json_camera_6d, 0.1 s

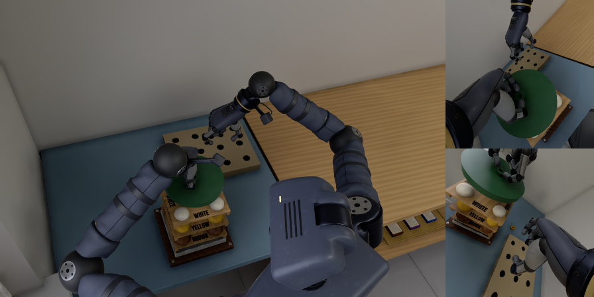R -2 -18 1273, -6 64 76, -96 18 -23, 36, tips 15 12 111, 15 82 112, 6 44 74, -10 40 66, -21 39 59. L -77 78 1130, 9 67 73, -4 74 -67, 12, tips 17 -28 107, 18 -64 108, 6 -45 63, -10 -43 56, -22 -42 50. Base. Camera 1199, 7 -64 -77
{"right": {"position": [-0.002, -0.018, 1.273], "rotation": [0.281, 0.744, -0.606, -0.958, 0.176, -0.228], "gripper": 0.036, "thumb": [0.015, 0.012, 0.111], "index": [0.015, 0.082, 0.112], "middle": [0.006, 0.044, 0.074], "ring": [-0.010, 0.040, 0.066], "little": [-0.021, 0.039, 0.059]}, "left": {"position": [-0.077, 0.078, 1.130], "rotation": [0.995, -0.027, -0.093, -0.043, 0.738, -0.673], "gripper": 0.012, "thumb": [0.017, -0.028, 0.107], "index": [0.018, -0.064, 0.108], "middle": [0.006, -0.045, 0.063], "ring": [-0.010, -0.043, 0.056], "little": [-0.022, -0.042, 0.050]}, "base": [0.000, 0.000, 0.000]}

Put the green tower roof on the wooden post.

{"right": {"position": [-0.003, -0.018, 1.273], "rotation": [0.281, 0.744, -0.606, -0.958, 0.176, -0.228], "gripper": 0.036, "thumb": [0.015, 0.012, 0.110], "index": [0.015, 0.082, 0.112], "middle": [0.006, 0.044, 0.075], "ring": [-0.010, 0.040, 0.066], "little": [-0.021, 0.039, 0.059]}, "left": {"position": [-0.077, 0.079, 1.131], "rotation": [0.996, -0.026, -0.091, -0.042, 0.738, -0.673], "gripper": 0.000, "thumb": [0.016, -0.034, 0.103], "index": [0.020, -0.053, 0.103], "middle": [0.006, -0.045, 0.063], "ring": [-0.010, -0.043, 0.056], "little": [-0.021, -0.041, 0.051]}, "base": [0.000, 0.000, 0.000]}
